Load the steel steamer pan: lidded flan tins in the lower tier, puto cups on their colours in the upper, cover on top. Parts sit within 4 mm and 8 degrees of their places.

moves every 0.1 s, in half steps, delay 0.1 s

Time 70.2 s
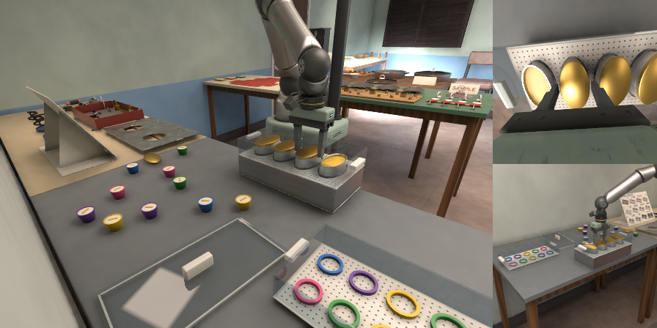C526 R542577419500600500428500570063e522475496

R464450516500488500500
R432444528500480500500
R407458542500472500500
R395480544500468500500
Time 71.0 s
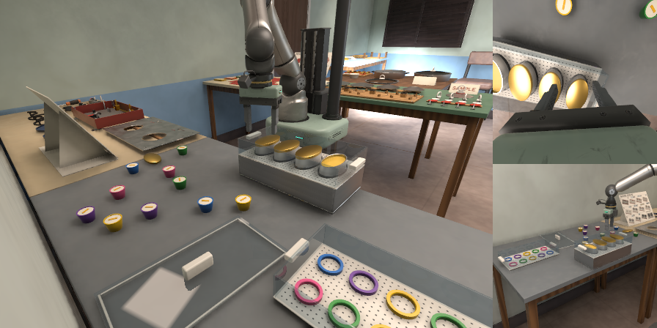C526 R510565432500600500409500541068e511469515

R387510548500466502500
R388508550500466500500
R387508548500466500500
R387508548500464500500
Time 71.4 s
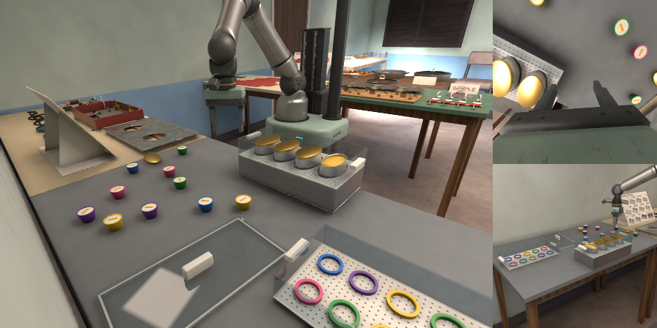C526 R481567444500600500401500513071e501471524

R387508548500464500500
R387510548500466502500e450532535
R387510548500466502500e448536535
R387508548500466500500
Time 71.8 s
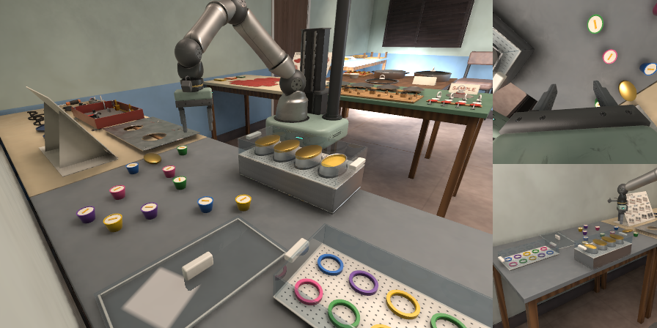C526 R456569455500600500401500486071e490477531

R388510550500466500500
R389516547500466502500
R391524547500466502500
R393534547500466500500
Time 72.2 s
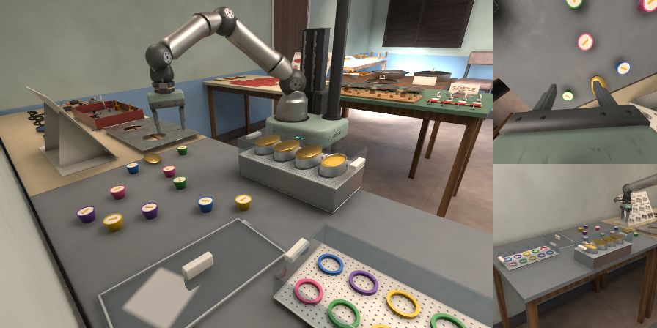C526 R431572465500600500408500461071e479486537

R401552543500470500500e448570515
R414568536500474502500
R440578525498482502500
R468576513498490502500
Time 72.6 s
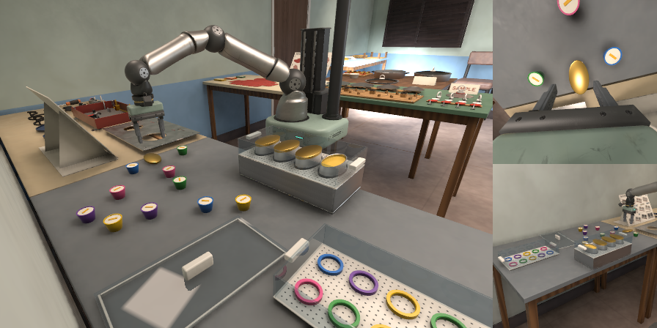C526 R410584474501600500419501442071e468501540

R487556505
R498534498
R502516500500500500500
hold
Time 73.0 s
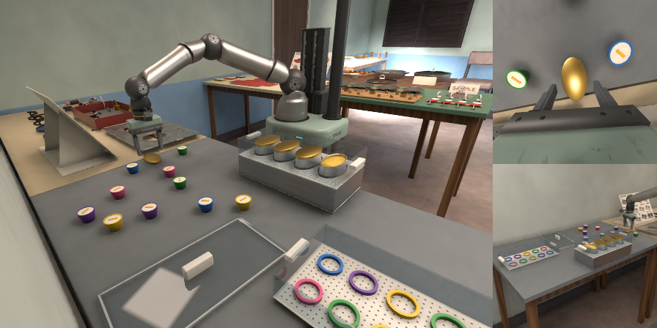C526 R407595475500600500420500440071e465508539

hold
hold
R500512498
R500524498
R500528500
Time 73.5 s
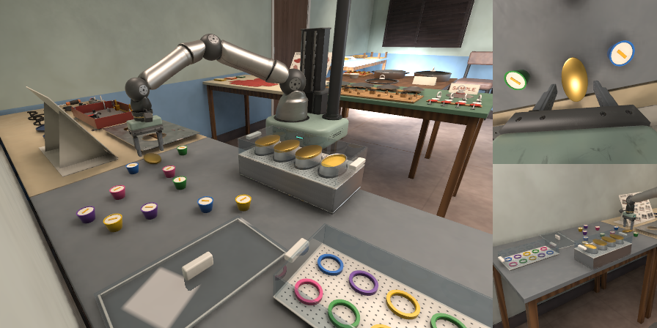C526 R407596475500600500420500440071e464509539

R500524500
R500518500
R500512500
hold
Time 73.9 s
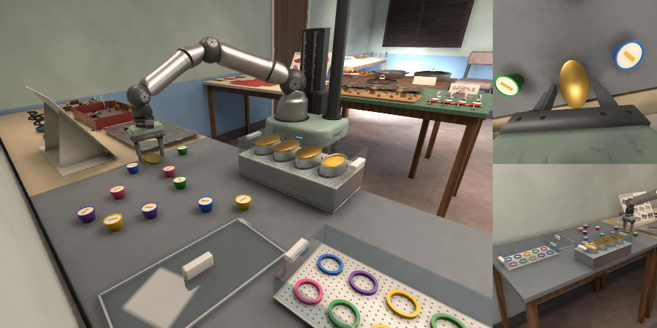C526 R407602475500600500420500439071e463511539

R500502500
hold
hold
R500500500500500500482
hold
